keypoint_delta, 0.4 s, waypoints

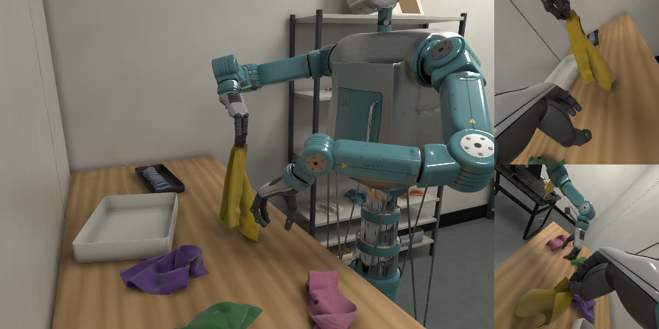R -24 240 1025, 0 100 0, 21 0 -98, 0, tips 16 44 122, 18 56 125, 4 53 123. L 62 391 827, 4 99 12, 87 2 -49, 41, tips 15 -19 124, 21 -74 125, 4 -75 125. Base. Camera 532, -1 29 96, 100 2 0

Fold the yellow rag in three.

R501501500498499500498499500t503518491i501484493m500496498 L449510488517488561502483551t500499500i500501500m500501500 B500499500
